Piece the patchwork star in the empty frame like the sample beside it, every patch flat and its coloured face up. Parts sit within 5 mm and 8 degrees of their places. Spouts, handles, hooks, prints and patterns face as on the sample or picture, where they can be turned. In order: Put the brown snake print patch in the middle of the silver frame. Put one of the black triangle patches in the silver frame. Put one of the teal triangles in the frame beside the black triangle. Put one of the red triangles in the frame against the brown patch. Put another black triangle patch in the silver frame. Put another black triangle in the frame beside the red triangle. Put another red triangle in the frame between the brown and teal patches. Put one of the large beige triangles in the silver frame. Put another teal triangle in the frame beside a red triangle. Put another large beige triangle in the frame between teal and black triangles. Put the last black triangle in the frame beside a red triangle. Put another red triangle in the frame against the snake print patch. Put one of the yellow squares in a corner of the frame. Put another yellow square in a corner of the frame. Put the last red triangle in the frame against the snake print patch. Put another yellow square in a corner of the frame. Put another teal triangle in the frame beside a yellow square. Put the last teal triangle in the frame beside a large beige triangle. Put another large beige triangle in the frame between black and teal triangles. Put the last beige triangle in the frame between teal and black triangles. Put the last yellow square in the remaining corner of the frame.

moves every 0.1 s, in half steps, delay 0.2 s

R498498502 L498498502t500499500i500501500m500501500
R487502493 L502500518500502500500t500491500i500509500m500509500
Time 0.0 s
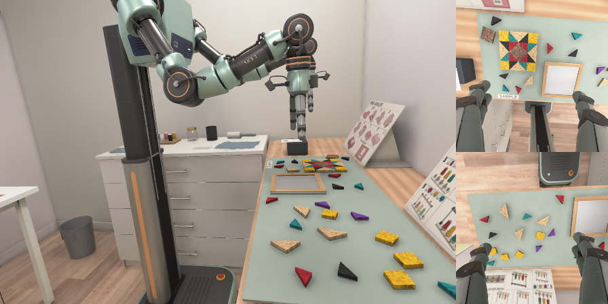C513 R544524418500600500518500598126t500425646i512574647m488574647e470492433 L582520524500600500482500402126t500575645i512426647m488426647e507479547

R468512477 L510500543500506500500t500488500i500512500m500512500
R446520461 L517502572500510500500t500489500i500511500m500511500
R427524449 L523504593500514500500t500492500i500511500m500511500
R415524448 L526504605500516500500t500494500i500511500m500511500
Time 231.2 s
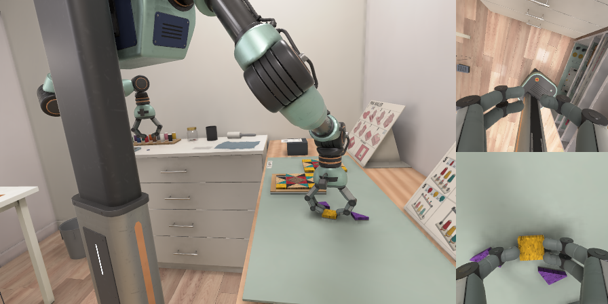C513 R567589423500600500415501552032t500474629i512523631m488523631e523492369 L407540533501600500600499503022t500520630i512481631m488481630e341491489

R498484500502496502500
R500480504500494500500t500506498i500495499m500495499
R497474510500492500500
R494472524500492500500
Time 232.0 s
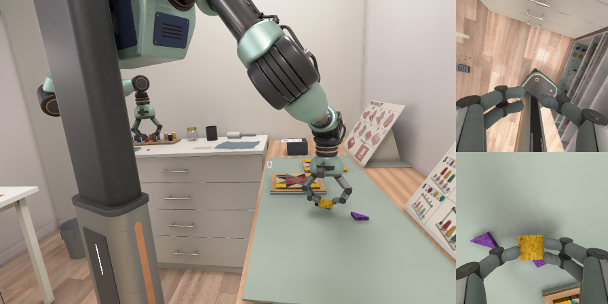C513 R565583428500600500411500546031t500474630i512523631m488523631e524491369 L407540533501600500600499503022t500520630i512481631m488481630e341491489

R477498596500490500500
R475500594500490500500
R475498594500492500500
R477498594500492498500
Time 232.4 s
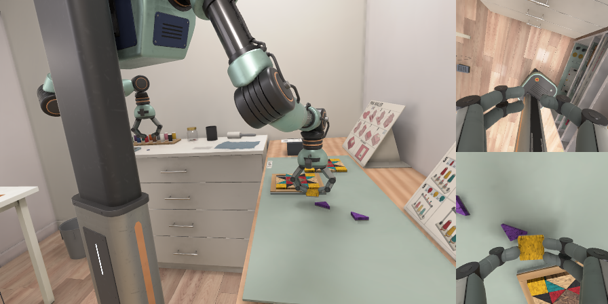C513 R560581449499600500408499538031t500474630i512523631m488523631e518501383 L407540533501600500600499503022t500520630i512481631m488481630e341491489

R477498594500490498500
R477498592500490500500
R477498594500490500500
R475498596500490500500
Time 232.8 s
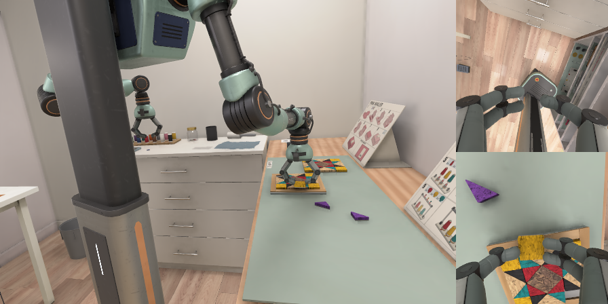C513 R556581469500600500405500532031t500474630i512523631m488523631e511508402 L407540533501600500600499503022t500520630i512481631m488481630e341491489

R475498594500490500500
R477498590500492500500
R477500588502492500500
R481500576502490500500
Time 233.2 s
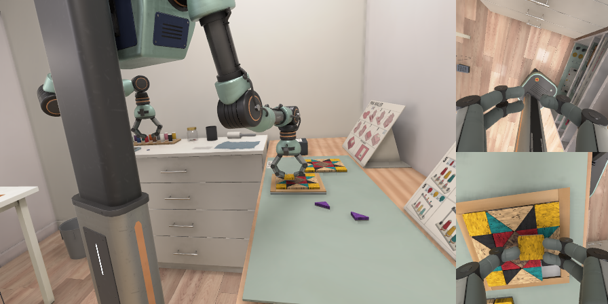C513 R551581489500600499403500525031t500474630i512523631m488523631e507509422 L407540533501600500600499503022t500520630i512481631m488481630e341491489

R484504561502492498500
R490504539500494498500
R494502522
R499500508
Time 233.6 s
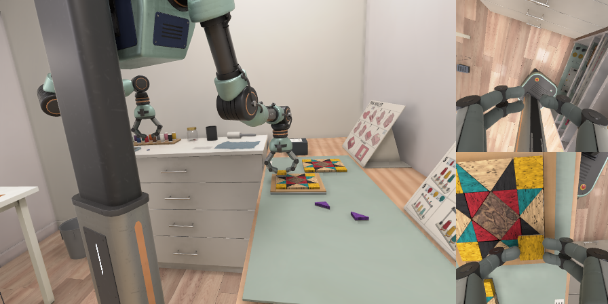C513 R547582504500600500402500520031t500474630i512523631m488523631e506506437 L406540533501600500600499503022t500520630i512481631m488481630e340491489

R500502502
hold
hold
hold
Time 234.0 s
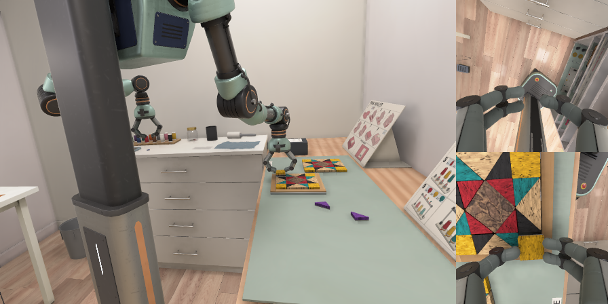C513 R547583506500600500402500519031t500474630i512523631m488523631e506504441 L406540533501600500600499503022t500520630i512481631m488481630e340490489

R500502496
R500504496502502502500
R500508496
R500508498500500500500
R500508496
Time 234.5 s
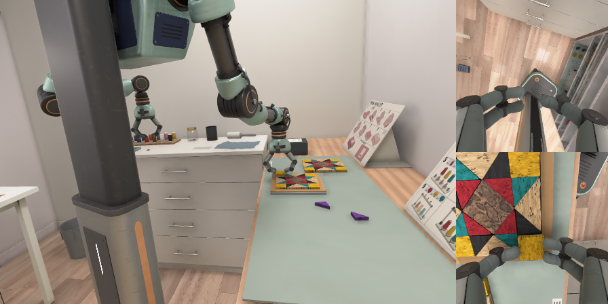C513 R546584506499600500402499520031t500474630i512523631m488523631e506504441 L406540533501600500600499503022t500520630i512481631m488481630e340491489

R500506496
R501504494
R500502496t500505498i500496499m500496499
Rt500502499i500499499m500499499
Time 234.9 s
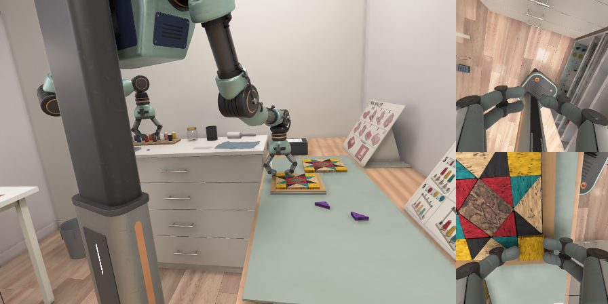C513 R547585506500600500402500519031t500474630i512523631m488523631e507504441 L406540533501600500600499503022t500520630i512481631m488481630e340491489

R500496498t500499500i500501500m500501500
Rt500497500i500502500m500502500
Rt500496500i500504500m500504500
Rt500498500
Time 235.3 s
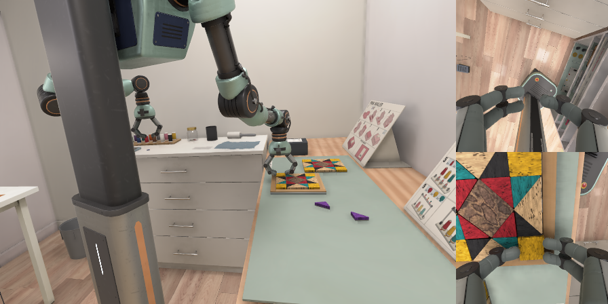C513 R547586506500600500402500519032t500474630i512523631m488523631e507504441 L406540533501600500600499503022t500520630i512481631m488481630e340491489

hold
R500496498
R500486498
R500476496t500498499i500503499m500503499
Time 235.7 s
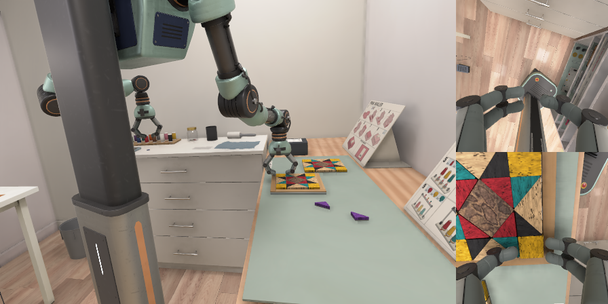C513 R547586506500600500402500519038t500471630i512527631m488527631e507504441 L406540533501600500600499503022t500520630i512481631m488481630e340491489

R495472491t500493504i500511507m500511507
R490470483t500489511i500510510m500510510
R481466470t500490511
R474462457i500505505m500505505
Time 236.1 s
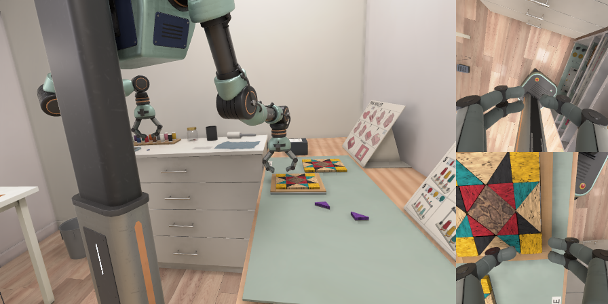C513 R546581505500600500402500519050t500467632i512534635m488534635e505505439 L407540533501600500600499503022t500520630i512481631m488481630e340491489

R467462449t500497503
R463464444t500497501
R462466440t500500499
R460468438t500501499
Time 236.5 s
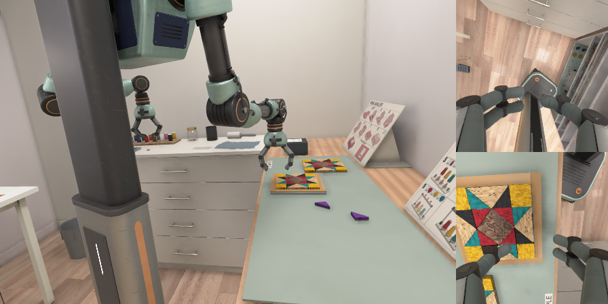C513 R541574498500600500402500519064t500459642i512540642m488540642e499509431 L406540533501600500600499503022t500520630i512481631m488481630e340491489

R458468434t500501499
R458468432
R457470430t500499500
R456472432
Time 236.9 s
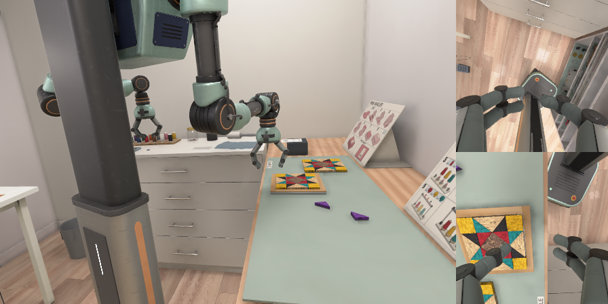C513 R533568485500600501402500519065t500459641i512541642m488541642e489511418 L406540533501600500600499503022t500520630i512481631m488481630e340491489

R462476440
R470480453
R483490472
hold
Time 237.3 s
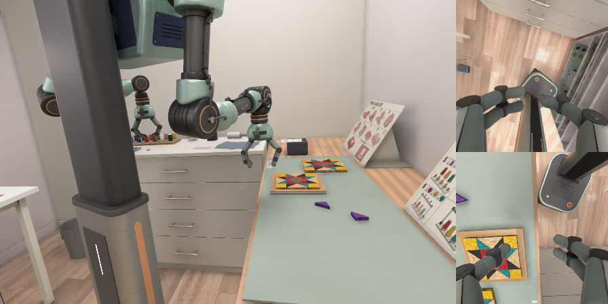C513 R524562471500600501402500519066t500458641i512541642m488541642e478510406 L406540533501600500600499503022t500520630i512481631m488481630e341491489

hold
hold
hold
R500498498
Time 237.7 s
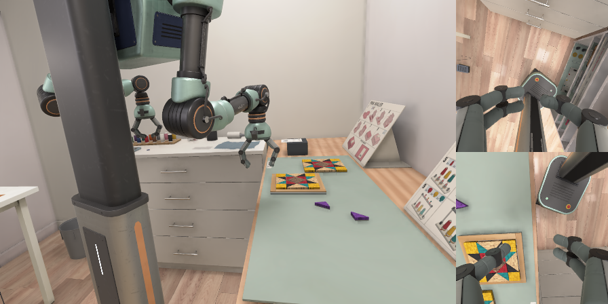C513 R522561468500600500402500519066t500458641i512541642m488541642e476509404 L406540533501600500600499503022t500520630i512481631m488481630e341491489

hold
hold
hold
hold
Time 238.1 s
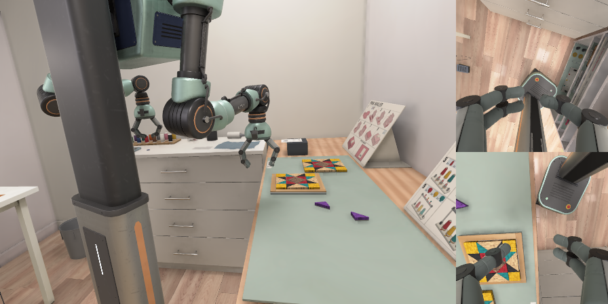C513 R522560468500600500402500519066t500458641i512541642m488541642e476509404 L406540533501600500600499503022t500520630i512481631m488481630e341491489

hold
hold
hold
hold
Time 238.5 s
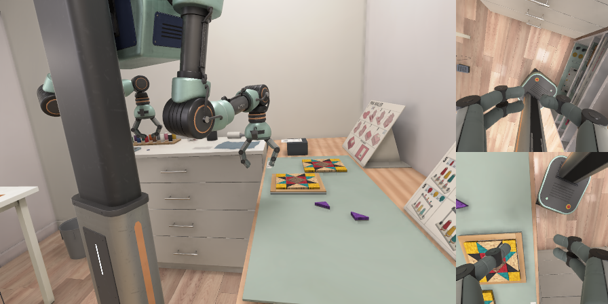C513 R522560468500600500402500519066t500458641i512541642m488541642e476509404 L406540533501600500600499503022t500520630i512481631m488481630e341491489

done
